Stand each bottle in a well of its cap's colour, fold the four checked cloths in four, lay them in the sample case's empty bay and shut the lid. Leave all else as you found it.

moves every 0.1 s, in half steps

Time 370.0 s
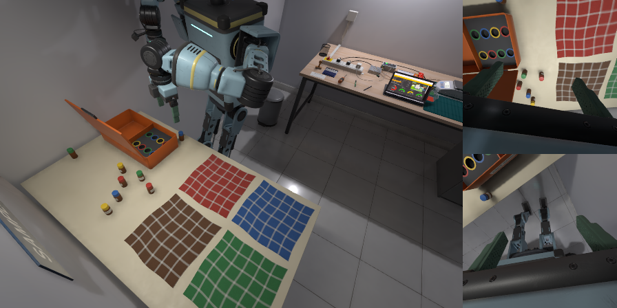C548 R421630508500600499438501579110e423519561 L450628410500600500562500421110e524588394

R500500500500500500497
R505504491500498500500
R511508477500496500493e484512479
R517516459500494500500e472520465
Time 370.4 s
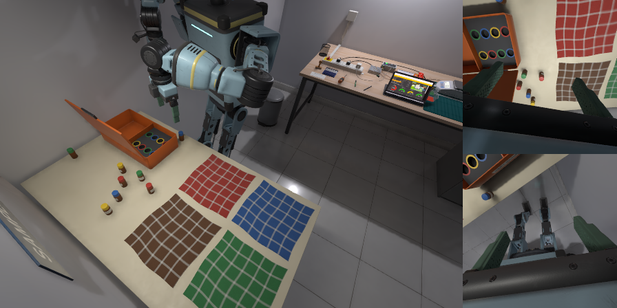C548 R423632505500600499437501578102e422520559 L450628410500600500562500421110e524588394

R525524443500492500493e469528447
R530530434500490500500e469536435
R532536430500490500493e463548429
R532542430500488500500e459556427
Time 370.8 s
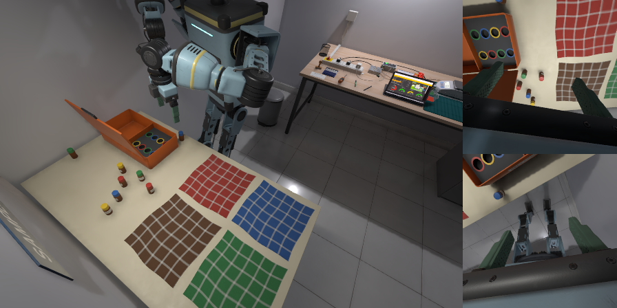C548 R429639491500600500431500573088e415528546 L450628410500600500562500421110e524588394

R531544432500488500493e460564430 Le497504498
R531548435499488502500e476562430
R530548437497488501492e506548431
R529558443500488500500e514550429
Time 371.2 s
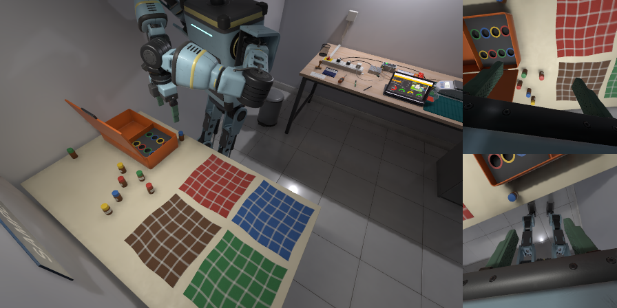C548 R436649477500600500425500566073e410541530 L450628410500600500562500421110e524588394

R527564446500486500492e502564434
R523564449500486500500e486578445
R523568453500486500493e476594451
R522574459497486501500e472602458
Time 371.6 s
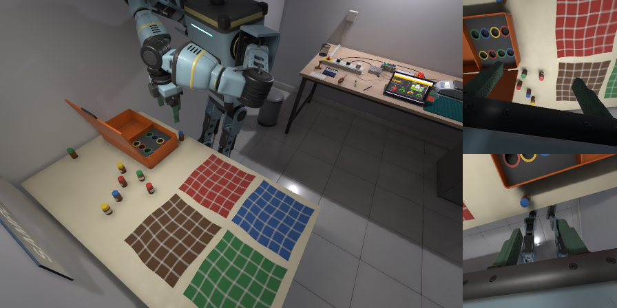C548 R441664466500600501418500558058e408558517 L450628410500600500562500421110e524588394

R520578466497490501496e475608464
R517578471500494500500e481606473
R511576477500498500497e489600480
R509572484e492590486
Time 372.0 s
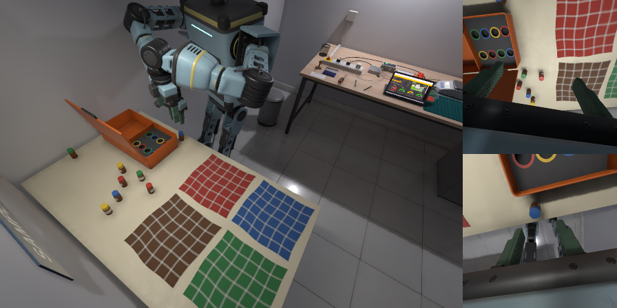C548 R444681460500600501417500555051e404581511 L450628410500600500562500421110e524588394

R506562490e495576492
R505548491e498558496
R505534496e498542499
R504520498e500526500
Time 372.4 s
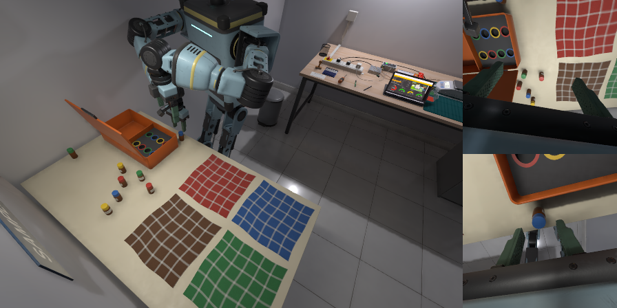C548 R446690458500600500417500555051e403595510 L450628410500600500562500421110e524589394

hold
R500502500
R501502503
R499500502500498500497
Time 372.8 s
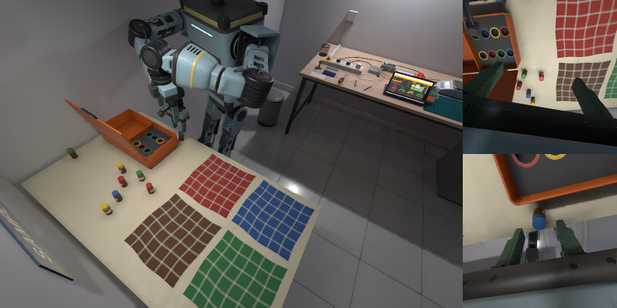C548 R445691458500600500416500555049e403596510 L450628410500600500562500421110e524588394

R500508500e497512501
R503522499e495534504
R502536501e498544503
R500542500
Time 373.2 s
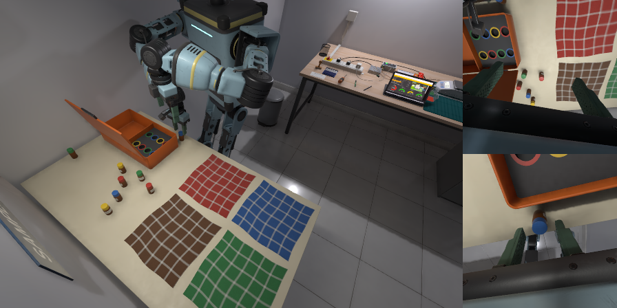C548 R446696458500600500416500555048e403602510 L450628410500600500562500421110e524588394

R500540500
R503530499499500502497e504530500
R503518499500500500497e502522504
hold
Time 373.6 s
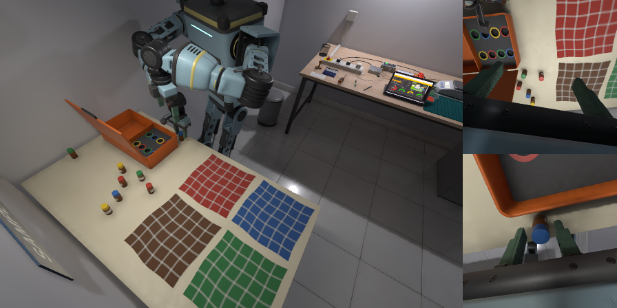C548 R446702458500600500416500555045e404609510 L450628410500600500562500421110e524589394

hold
R502502501500500500496
R500500500
R500500500500500500496
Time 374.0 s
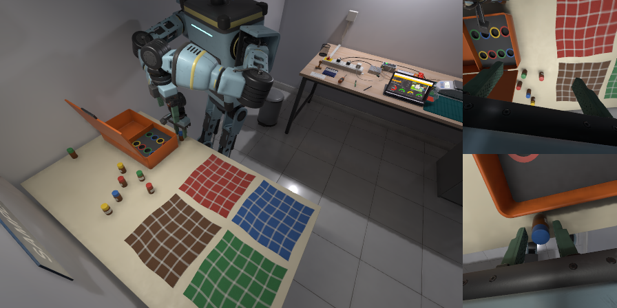C548 R446702458500600500416500555037e404608510 L450628410500600500562500421110e524588394

hold
R500500500500500500496
hold
R500500500500500500496
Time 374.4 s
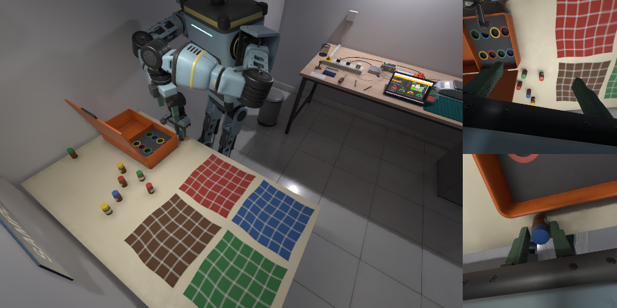C548 R446702458500600500416500555029e404608510 L450628410500600500562500421110e524588394

hold
R500500500500500500496
hold
R500500500500500500496
hold
R500500500500500500496
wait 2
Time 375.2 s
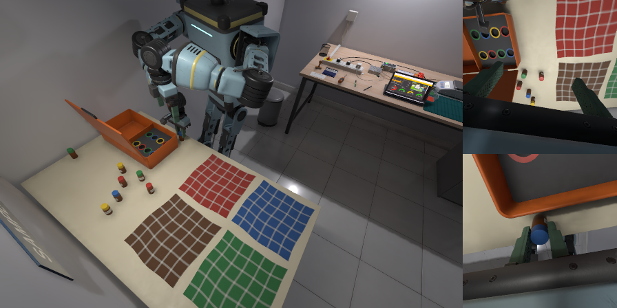C548 R446702458500600500416500555026e404609510 L450628410500600500562500421110e524588394

R500482500
R500462500
R498442499
R498428499
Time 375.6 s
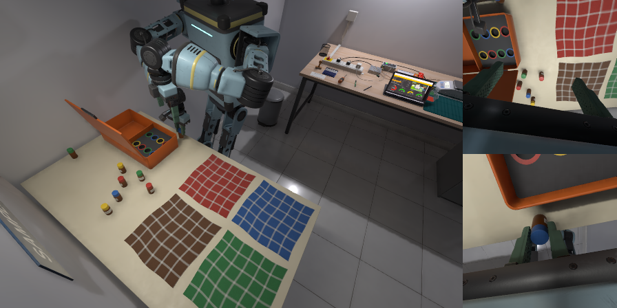C548 R446695458500600500416500555026e402604511 L450628410500600500562500421110e524588394

R496416500
R490416497e485442510
R471426490
R454444484
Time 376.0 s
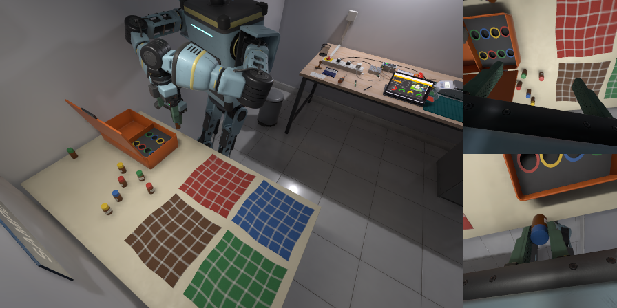C548 R443677457500600500416500554026e399593513 L450628410500600500562500421110e524588394

R433470479
R419490476
R416500474
R417504475e489508510
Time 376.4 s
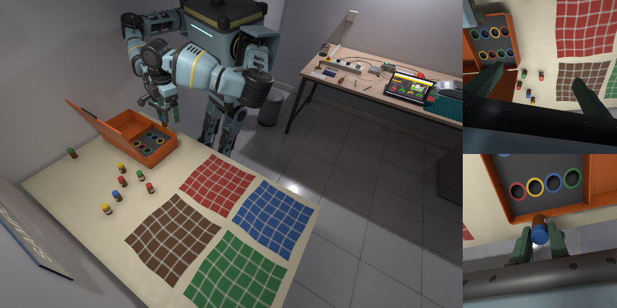C548 R427673452500600500416500554026e394593518 L450628410500600500562500421110e524588394

R430520477
R446538482
R467552490
R484552495
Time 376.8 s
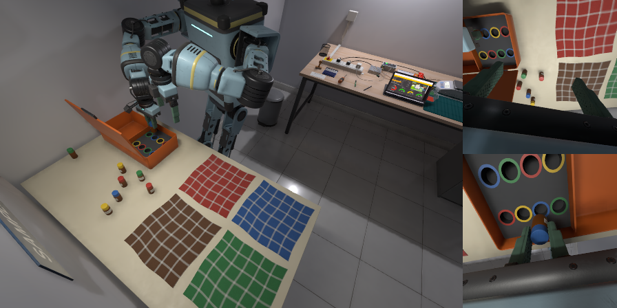C548 R414680448500600500416500554026e394599518 L450628410500600500562500421110e524588394

R496542500
R498530499
R500516500
hold
